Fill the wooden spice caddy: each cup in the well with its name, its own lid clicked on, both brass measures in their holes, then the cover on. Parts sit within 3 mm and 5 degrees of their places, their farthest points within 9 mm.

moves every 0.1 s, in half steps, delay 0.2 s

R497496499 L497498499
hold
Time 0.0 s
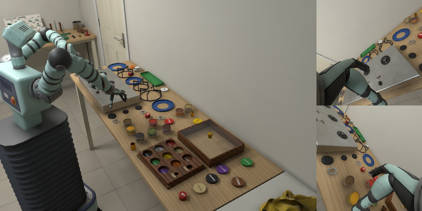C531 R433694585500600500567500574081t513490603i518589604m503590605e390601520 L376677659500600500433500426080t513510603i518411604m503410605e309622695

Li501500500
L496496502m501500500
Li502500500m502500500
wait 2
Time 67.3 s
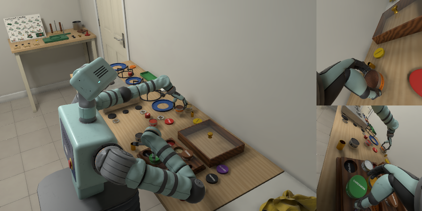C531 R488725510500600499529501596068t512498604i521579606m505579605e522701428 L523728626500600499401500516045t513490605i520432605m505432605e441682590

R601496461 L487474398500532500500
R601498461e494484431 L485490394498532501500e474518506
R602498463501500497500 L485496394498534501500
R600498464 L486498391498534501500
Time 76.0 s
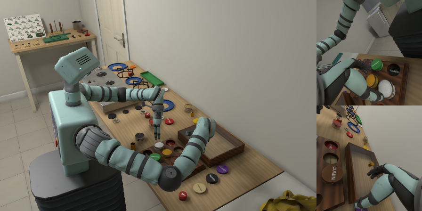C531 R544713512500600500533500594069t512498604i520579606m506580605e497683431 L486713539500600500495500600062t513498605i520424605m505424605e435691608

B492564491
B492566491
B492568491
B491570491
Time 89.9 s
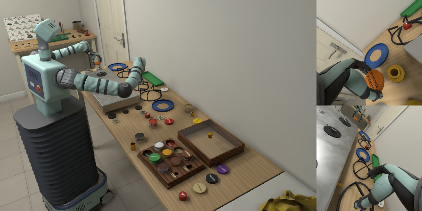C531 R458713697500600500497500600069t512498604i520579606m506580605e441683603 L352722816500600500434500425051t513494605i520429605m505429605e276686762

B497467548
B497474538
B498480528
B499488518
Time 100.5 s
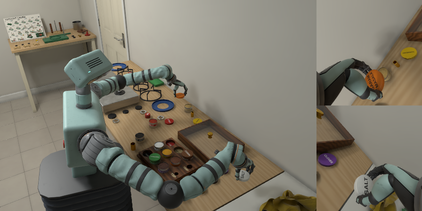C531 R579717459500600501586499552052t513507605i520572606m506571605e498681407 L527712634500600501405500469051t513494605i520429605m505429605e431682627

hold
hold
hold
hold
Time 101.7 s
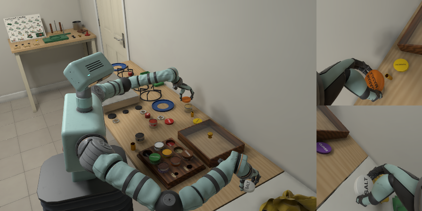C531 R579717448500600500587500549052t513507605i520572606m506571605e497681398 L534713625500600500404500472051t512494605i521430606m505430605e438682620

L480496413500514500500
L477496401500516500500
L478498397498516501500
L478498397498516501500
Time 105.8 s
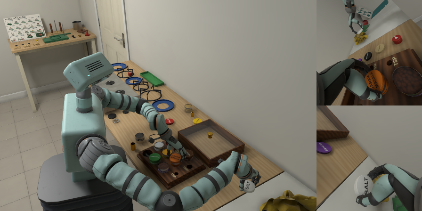C531 R580717448500600500587500549052t513507604i519572605m506571605e497681398 L510728506500600500408500540051t512494605i520430606m505430604e465700585

R483496516500494500500 Lt500501500i500499500m500499500
R467496531500486500500 Lt500502500i500498500m500498500
R447496550500480500500 Lt500502500i500498500m500498500
R431496565500478500500 Lt500505500i500493500m500493500
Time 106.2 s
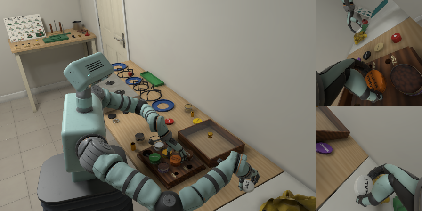C531 R578717449500600500586500550052t513507604i519572605m506571605e497681397 L510731506500600500408500540055t512496605i520429606m505428605e464701585

R425496571500476500500 Lt501505500i500493500m500493500
R423496577500476500500 L498494501500502500500t501503500
R421498577501476502500 L496476502500510500500
R419498578501476502500 L496460510500520500500t500498500i500501500m500501501
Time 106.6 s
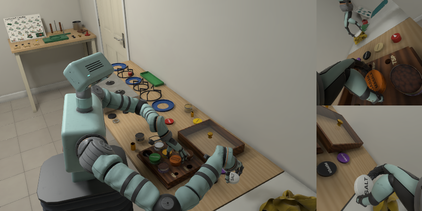C531 R565717462501600500577499564052t513507604i519572605m506571605e495682396 L510731506500600500408500540065t512500605i520423606m505423605e464701585

R421496577501476502500 L486462540500528500500t500496501m500503501e482482546
R421496577501474502500 L474472573500534500500t500498500i500501500m500502501
R419496578500474500500 L469484593500536500500t500496500m500502500
R419496578500476500500 L467492600500536500500t500489500i499504500m500505499
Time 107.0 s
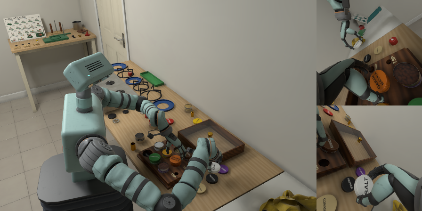C531 R546717481500600500562500578052t513507604i519572605m506571605e497685400 L508724512500600500417500555064t513499605i520422606m505422606e460697595

R421498577501476502500 L467496600500538500500t499500500i499500500m500501500
R422496575501476502500 L466498598501538502500t500503500m500498500e422480568
R423496572500476500500t500520498i500491500 L468500597501536502500e424480557
R423498572500476500500 L468498597501536502500i501500500e427476549
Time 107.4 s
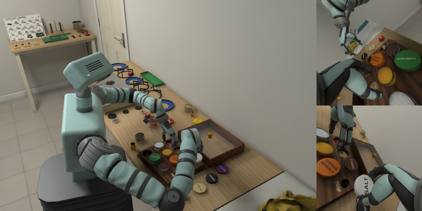C531 R531717496501600500548500588052t513507604i519572605m506571605e500687406 L502722531501600500433501574055t513493605i520424606m505426605e448693609

R422498575501476502500 L468498597501536502500
R422496575501476502500 L468498597500536500500
R422496573500476500500e511514575 L466498598500538500500
R423498572500476500500 L466498598503538501500
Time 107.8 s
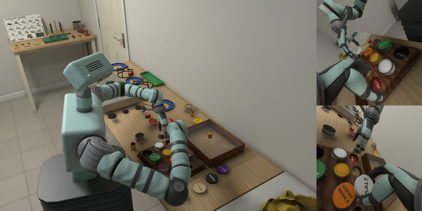C531 R514717513500600500532500595052t512507604i520572606m506571605e504689419 L495722553500600500456500590063t513498605i520423606m505422605e431688621

R425504571501476502500 L468498597503536501500
R429514565503478501500 L468498597501536502500
R446530548502480499500 L467500595501532502500
R468542528500484500500 L468500591503524501500
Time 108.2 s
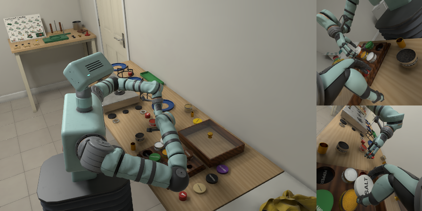C531 R497717530500600499513501599052t512507604i520572606m506571605e506691436 L488722574501600500483500599063t513498605i520423606m505422605e420682626

R485534510 L473504578503514501500
R495518498503498501500 L478508558
R498504496 L487510531
Rt502520498i498491499 L494510507
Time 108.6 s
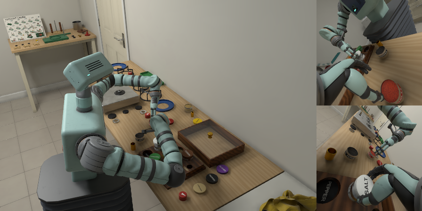C531 R489725538500600499502501600052t512507604i520572606m506571605e503696444 L482723594501600499501501600063t513498605i520423606m505422605e413677628

hold
L499500498
hold
hold
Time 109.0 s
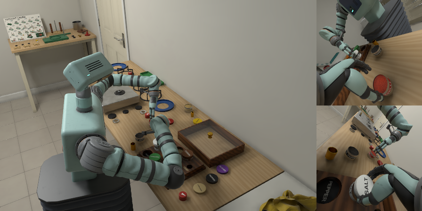C531 R489726538500600500502500600052t512507604i520571605m506571605e503697443 L480725599501600500502500600063t513498605i520423606m505422605e412677628

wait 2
R500498496 L498496496
L500496494
R500498496 L500496494
hold
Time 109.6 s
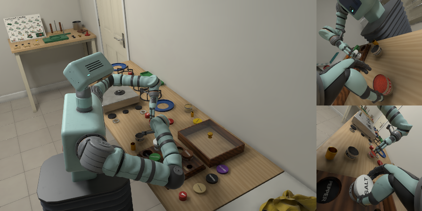C531 R489726537500600500502500600052t512507605i519572605m506571605e503698443 L481726599500600500502500600063t513498605i520423606m505422605e412677628

hold
R497502499 L497508499
R499508498 L497522499
R499510498 L497534499
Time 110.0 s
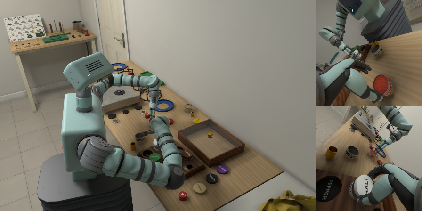C531 R489727537500600500502500600052t512507605i519572605m506571605e503698443 L481726598500600500502500600063t513498605i520423606m505422605e412677628

R499510498t502515499i499493500m499492499 L497538499t500499500i500501500m500503500
R498510496t501505500i500498500m500497500 L497532499t500494500i500507500m500508500
R498508496t500499500i500501500m500501500 L498522496t500490500i500510500m500512500
Ri500501500m501502500 L498510496t500490500i500510500m500512500
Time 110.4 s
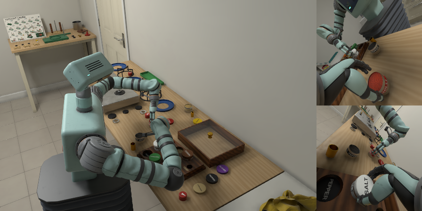C531 R489729537500600500502500600052t513507605i519572605m506571605e502699443 L480733598500600500502500600063t513498605i520423606m505423605e412682627

R497500497t500499500i500502500m501502500 Lt500491500i500509500m500505500
Rt500498500i500503500m500502500 Lt500502500i500499500m500501500
R499498498t500494500i500506500m500506500 Lt500494499i499501499m500503499
Rt500494500m499507500 Lt501486498i499505499m500507498
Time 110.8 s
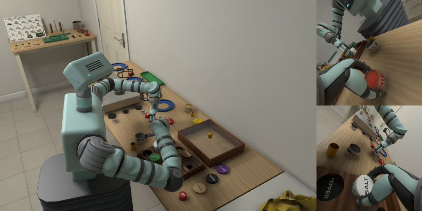C531 R489731537500600500502500600056t513505605i520573605m506573605e502700442 L481736598500600500502500600047t513492605i521432606m505433606e412684626

R499494498m499505500 L497494499t501480497i499509498m500509497
R497478499 L497478499500502500500
R493460503t500499500e508482514 L498460496500504500500t501480497i499511499m500512498
R469460524t500506500i500497500m500497500e503482540 L504438488500504500500
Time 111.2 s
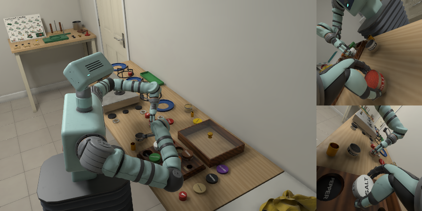C531 R489731537500600500502500600067t513500605i520579605m506580605e502700442 L480736598500600500502500600045t513491605i520432605m505433605e412683626

R445470546t500502500i500498500m500498500e498486565 L508424477501504502500
R433482559t500505501i500497501m500497500e488492578 L519432456501506502500
R427492564t500499500i501500500m500499500e480496584 L530450432500506500500
R427496564500500500500e473498582 L538472418500504500500
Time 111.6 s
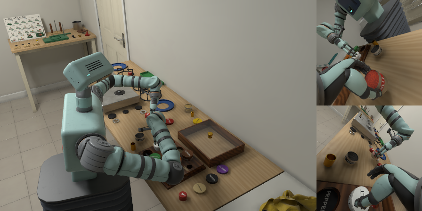C531 R483723543500600500502500600063t513502605i520577605m505578605e503696451 L481724596500600501505499600045t513491605i520433605m506434606e414677628

R430498561 L540488413498504501500
R440502550i500501500 L541494410497506499500
R456508535 L540496408499506498500
R474510517 L540496408499504498500
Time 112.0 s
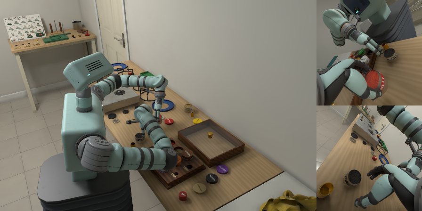C531 R467723558500600499502501600063t513501605i520577605m505577605e497695469 L490718579499600501509500600045t513491605i520433605m506434606e427679625

R490508502 L539496411500504500500
R498504496 L539502411500504500500
L538510418499504498500
R499498498 L523526445
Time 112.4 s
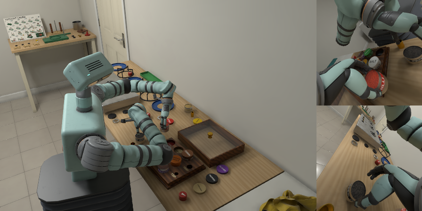C531 R461725563500600499502501600064t513501605i520578606m505577605e493696475 L499718560499600501513500599045t513491605i520433605m506434606e443684617

L507538475
L500530494
L499512498
L499504498
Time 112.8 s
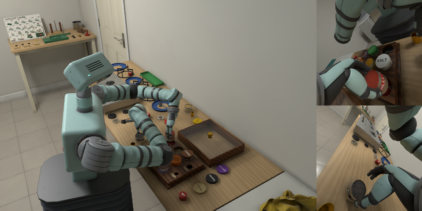C531 R462726563500600500502500600064t513501605i520578606m505577605e493696475 L505724547499600501515500599045t513491605i520433605m506434606e451689609

hold
Lt500479497
hold
hold
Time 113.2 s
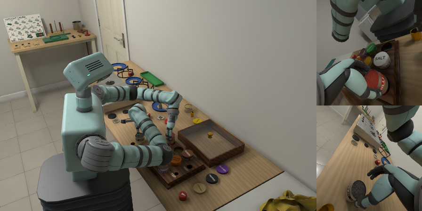C531 R462726563500600500502500600064t513501605i520578606m505577605e493696475 L505726548500600500515500599045t513491605i520433605m506434606e451690609

L498500496
L500504496
L500504496
L498506496
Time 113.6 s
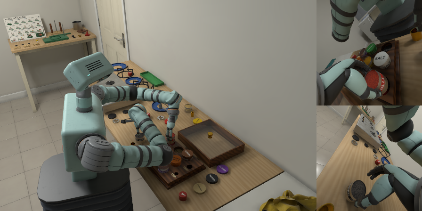C531 R462726563500600500502500600064t513501605i520578606m505577605e493696475 L505726547500600500515500599045t513491605i520433605m506434606e451690609

L498506496
L497506499
L497506499
L499506498
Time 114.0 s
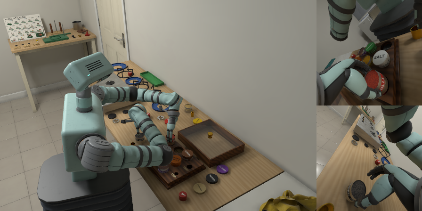C531 R462726563500600500502500600064t513501605i520578606m505577605e493696475 L505728547500600500515500599045t513491605i520433605m506434606e451692608

L499506498
L499506498
L498506496e500514494
L497506497t501484498i499507499m500508498
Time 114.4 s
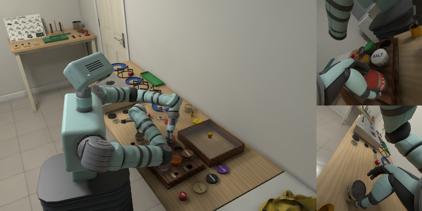C531 R462726563500600500502500600064t513501605i520578606m505577605e493696475 L505731547500600500515500599045t513491605i520433605m506434606e450693608

L497506497t500495500i500502500m500503500
L499506498t500501500i500499500m500499500
Lt500501500i500499500m500499500
L497498499500500500500t500501500i500498500m500498500
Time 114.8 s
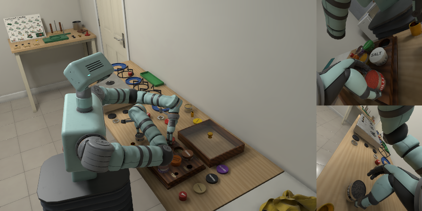C531 R462726563500600500502500600064t513501605i520578606m505577605e493697475 L505733547500600500515500599046t513492605i520433605m506433606e450695607

Lt500502500i500497500m500498500
L498498496t500505500i500494500m500493500
Lt500507500i500492500m500491500
Lt500504500
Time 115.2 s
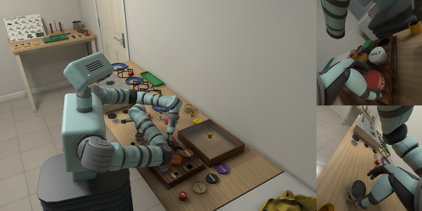C531 R462726563500600500502500600064t513501605i520578606m505577605e493697475 L505733547500600500515500599050t512494605i521431605m506431606e450695607

R499498498 Lt500501500m500497499
R499508498 Li499499500
R499522498 L497492499
R499532498 L497474499500498500500
